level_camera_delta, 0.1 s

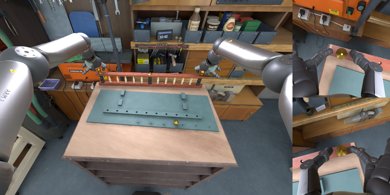R 381 516 694, 15 84 53, 97 -2 -24, 40, tips 0 -29 145, 23 101 131, 0 28 146, -23 99 133. L -328 515 724, -9 86 50, 99 1 15, 40, tips 0 30 145, 23 -99 132, 0 -28 146, -23 -99 132. Base. Head 3 48. Camera 651, 0 74 67, 100 0 0

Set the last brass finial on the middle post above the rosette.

R499494497t500500500i500501499m500500500r500502498 L500500500500500500501t500500500i500496497m500500500r500497497 B500500500
